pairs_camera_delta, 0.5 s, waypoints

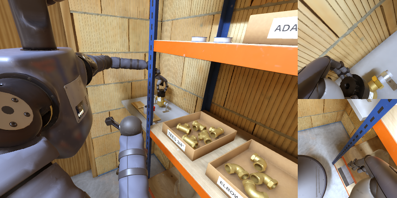R -86 268 558, -31 94 13, 42 2 91, 96, tips 15 -12 123, 21 106 124, 4 106 125, -13 107 122, -28 104 102. L 102 -69 1090, -4 92 40, -91 12 -39, 36, tips 16 -20 124, 24 -71 125, 7 -72 125, -10 -41 59, -21 -40 53. Base. Camera 1374, 3 -92 -40

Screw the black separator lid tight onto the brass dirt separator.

R: position x=+0 y=+0 z=+0 | L: position x=+0 y=-2 z=+1 rotation rx=-1.6 ry=+41.7 rz=+17.8 grip=-15 thumb thumb_x=-2 thumb_y=-17 thumb_z=-3 index index_x=-1 index_y=+9 index_z=-2 middle middle_x=+0 middle_y=+9 middle_z=-3 ring ring_x=-1 ring_y=-2 ring_z=-3 little little_x=+0 little_y=-1 little_z=-2 | base forward=+0 left=+0 turn_left=+0.0
